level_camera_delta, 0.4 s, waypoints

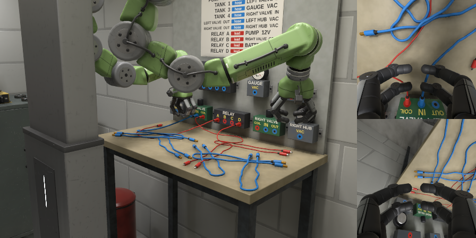R 336 216 977, 7 91 40, -98 0 19, 13, tips 18 -15 130, 18 14 130, -18 15 130, -18 -14 130. L 24 315 1495, 7 100 6, -71 1 70, 14, tips 18 15 131, 18 -15 130, -18 -15 130, -18 15 130. Base. Camera 395, 0 21 98, 100 0 0

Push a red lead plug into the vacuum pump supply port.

R500500500500500500501t500500500i500501500m500500500r500499500 L376528592494497506501t500501500i500500500m500500500r500500500 B500500500
